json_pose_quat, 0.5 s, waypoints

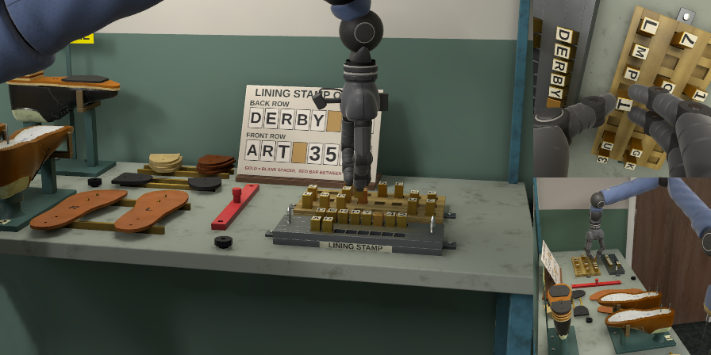R 490 -832 884, 0 0 -100, 100 9 0, 12, tips 0 -18 176, 15 16 178, -15 18 179. Base. Camera -1084 -784 1294, 96 7 -25, 7 -100 -1
{"arm": {"position": [0.490, -0.832, 0.884], "rotation": [0.002, 0.673, 0.739, 0.000], "gripper": 0.012, "thumb": [0.000, -0.018, 0.176], "index": [0.015, 0.016, 0.178], "middle": [-0.015, 0.018, 0.179]}, "base": [0.000, 0.000, 0.000]}

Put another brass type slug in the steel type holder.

{"arm": {"position": [0.448, -0.824, 0.895], "rotation": [0.007, 0.275, 0.961, 0.001], "gripper": 0.000, "thumb": [0.000, -0.012, 0.174], "index": [0.015, 0.015, 0.177], "middle": [-0.015, 0.010, 0.176]}}
